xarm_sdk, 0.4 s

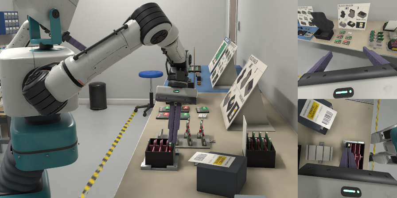R 425 -145 83, -21 -24 -95, -88 48 7, 1. L 264 387 316, 79 -5 -61, -6 -100 0, 128. Base. Camera 16 -1184 474, 30 93 -22, 95 -31 -2
right.set_servo_cartesian([424.9, -144.9, 83.1, 175.9, -18.2, -117.3])
right.set_gripper_position(9)
left.set_servo_cartesian([264.2, 386.7, 316.5, 179.9, -52.1, -3.3])
left.set_gripper_position(850)
base.move(0.0, 0.0, 0.0)

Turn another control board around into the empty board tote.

right.set_servo_cartesian([424.8, -144.8, 80.0, 175.9, -18.1, -117.3])
right.set_gripper_position(76)
left.set_servo_cartesian([264.1, 386.7, 316.4, 179.8, -52.1, -3.2])
base.move(-0.1, 0.0, 0.0)
